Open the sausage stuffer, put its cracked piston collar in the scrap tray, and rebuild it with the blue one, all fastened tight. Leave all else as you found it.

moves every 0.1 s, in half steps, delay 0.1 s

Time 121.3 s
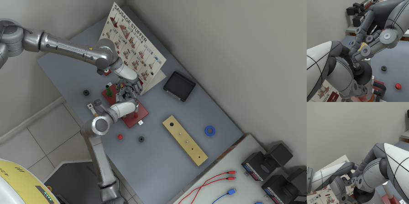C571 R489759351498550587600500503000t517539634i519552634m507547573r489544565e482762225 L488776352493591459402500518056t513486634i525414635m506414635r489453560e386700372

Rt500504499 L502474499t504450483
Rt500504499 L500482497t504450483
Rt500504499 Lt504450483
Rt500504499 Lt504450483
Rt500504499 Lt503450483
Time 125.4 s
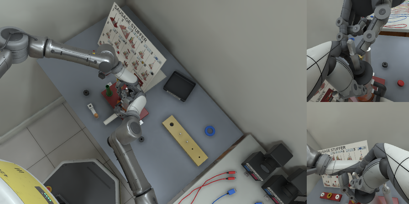C571 R489764351451558566580500559006t516534635i517566636m507547580r489543571e517749219 L489787353493591459402501518056t513486634i528415635m507414635r489453560e389707369

R500500500t500504500i500498500 Lt506449483
Rt501506500i500496500 Lt506449483
Rt501506500i500496500 Lt506449483
Rt501506500i501495500 Lt506449483
Rt500501499i500495500 Lt506449483
Rt500503499i500499500 Lt506449483
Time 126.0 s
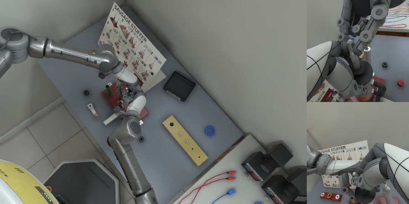C571 R489764351451558566580500559000t517539635i517562636m507547580r489543571e517749219 L489787353493591459402501518056t513486634i528415635m507414635r489453560e389707369

Rt502522492i503481492m500500498r500500498 Lt506449483
Rt505539481i507465480m500500496r500500497 Lt506449483
Rt507548471i510457470r500500497 Lt506449483
R500496500t507547471m500500497r500500497 Lt506449483
R502492499t507547471i510457470m500500497r500500497e511494504 Lt506449483
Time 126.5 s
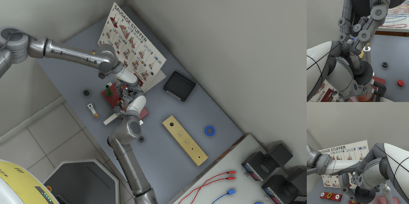C571 R489764351451558566580500559000t517541634i518559635m507547577r489543569e516749219 L489787353493591459402501518056t513486634i528415635m507414635r489453560e389707369

R502486499t507546472m500500497r500500497 Lt506449483
R502480499t506545472m500500497r500500497 Lt506449483
Rt506545472m500500497r500501497 Lt506449483
Rt506544473i510455469m500500497r500501497 Lt506449483
Rt506544473m500500497r500501497 Lt506449483
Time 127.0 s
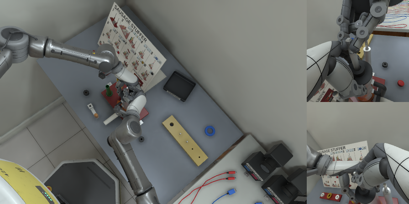C571 R489763351452558566581500559000t517543634i517561635m507548573r489544564e518749220 L489787353493591459402501518056t513486634i528415635m507414635r489453560e388707369

R499488498t506544473i511454469m500500497r500501498 Lt506449483
R499488498t506544473m500500497r500501498 Lt506449483
R500482497t506544473m500501498r500502499 Lt506449483
R503468495t506544473 Lt506449483
R503460495t507545472i511455470 Lt506449483
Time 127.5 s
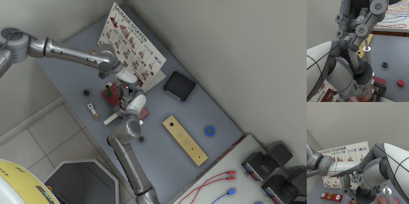C571 R489762352452558566580500559000t517544634i517561635m507548568r489546561e518748220 L489787353493591459402501518056t513486634i528415635m507414635r489453560e388707369

R502458496t507545472 Lt506449483
R500458497t507544472e518484511 Lt506449483
R500458497t507544472e519482513 Lt506449483
R500458497t507544472e519484513 Lt506449483
R500458497t507543472e516486513 Lt506449483
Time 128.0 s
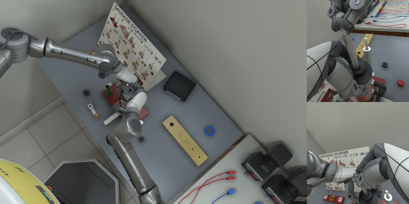C571 R489753351452558566581500559000t518545633i517562636m507549568r489547560e521745222 L489787353493591459402501518056t513486634i528415635m507414635r489453560e388707369

R500458497t507543472e516484513 Lt506449483
R502458496t507543472e518482511 Lt506449483
R502458496t506543472e518482511 Lt506449483
R502456496t506543472i511453469e516484513 Lt506449483
R502458496t506543472e516484513 Lt506449483
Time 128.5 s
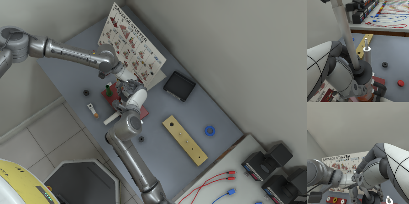C571 R489745351451558566580500559000t518545633i517563636m507549568r489547560e525742225 L489787353493591459402501518056t513486634i528415635m507414635r489453560e388707369

R500460497t506543473e516484513 Lt506449483
R500462497t506543473e514484514 Lt506449483
R500464497t506543472e513484512 Lt506449483
R502472496t506543472e511488509 Lt506449483
R502474496t506542473e508490506 Lt506449483
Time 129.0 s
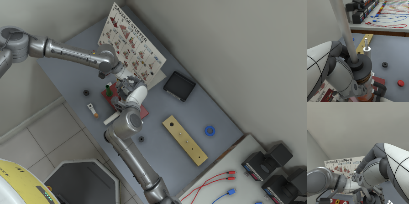C571 R489737351451558566580500559000t518546633i517563636m507549568r489547560e528739228 L489787353493591459402501518056t513486634i528415635m507414635r489453560e388707369

R500482494t506542473e508490506 Lt506449483
R500486494t506541473e507492505 Lt506449483
R500488494t506541474e507494502 Lt506449483
R499486490t506541474e507494499 Lt506449483
R496482483t505540474i511451468e507494496 Lt506449483
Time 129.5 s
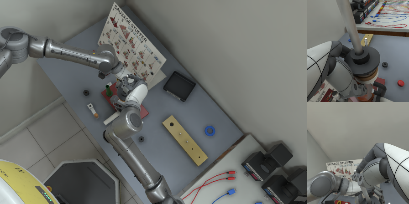C571 R489731351451557566580500559000t518547633i517564636m507549568r489547560e529737229 L489787353493591459402501518056t513486634i528415635m507414635r489453560e388707369

R493478477500498500500t505540475e509494492 Lt506449483
R493480470500494500500t505540475e517490483 Lt506449483
R490484464498488501500t505540475e525486474 Lt506449483
R486490456498480501500t505539475e531482463 Lt506449483
R485496452500476500500t505539475e535478455 Lt506449483
